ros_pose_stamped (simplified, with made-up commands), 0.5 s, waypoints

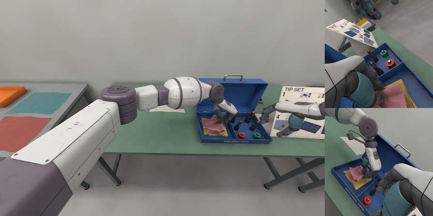R 530 -484 214, 0 0 -100, 95 30 0, 55, tips 21 20 153, 30 95 155, 6 96 154. L 681 -365 65, 1 -1 -100, 1 100 -1, 0, tips 20 -47 154, 32 -64 155, 5 -63 155. Base. Head 0 44. Camera 198 0 646, 72 0 -69, 0 -100 0
right_pose: {position: {x: 0.5297, y: -0.4838, z: 0.2137}, orientation: {x: 0.592, y: 0.806, z: -0.001, w: 0.001}}
right_gripper: {position: 0.0550}
right_thumb: {thumb_x: 0.0213, thumb_y: 0.0203, thumb_z: 0.1534}
right_index: {index_x: 0.0298, index_y: 0.0954, index_z: 0.1547}
right_middle: {middle_x: 0.0058, middle_y: 0.0959, middle_z: 0.1545}
left_pose: {position: {x: 0.6812, y: -0.3653, z: 0.0653}, orientation: {x: 0.006, y: 1.000, z: -0.004, w: 0.004}}
left_gripper: {position: 0.0000}
left_thumb: {thumb_x: 0.0205, thumb_y: -0.0470, thumb_z: 0.1539}
left_index: {index_x: 0.0317, index_y: -0.0635, index_z: 0.1552}
left_middle: {middle_x: 0.0053, middle_y: -0.0627, middle_z: 0.1550}
base: {forward: 0.0000, left: 0.0000, turn_left: 0.000}
head: {pan: 0.000, tilt: 0.767}

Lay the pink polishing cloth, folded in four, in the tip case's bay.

right_pose: {position: {x: 0.5297, y: -0.4839, z: 0.2137}, orientation: {x: 0.592, y: 0.806, z: -0.001, w: 0.001}}
right_thumb: {thumb_x: 0.0214, thumb_y: 0.0198, thumb_z: 0.1532}
right_index: {index_x: 0.0291, index_y: 0.0955, index_z: 0.1545}
right_middle: {middle_x: 0.0058, middle_y: 0.0955, middle_z: 0.1549}
left_pose: {position: {x: 0.6819, y: -0.3700, z: 0.0629}, orientation: {x: 0.006, y: 1.000, z: -0.004, w: 0.004}}
left_gripper: {position: 0.0302}
left_thumb: {thumb_x: 0.0215, thumb_y: -0.0333, thumb_z: 0.1528}
left_index: {index_x: 0.0295, index_y: -0.0829, index_z: 0.1548}
left_middle: {middle_x: 0.0056, middle_y: -0.0841, middle_z: 0.1545}
base: {forward: -0.0001, left: 0.0000, turn_left: 0.000}
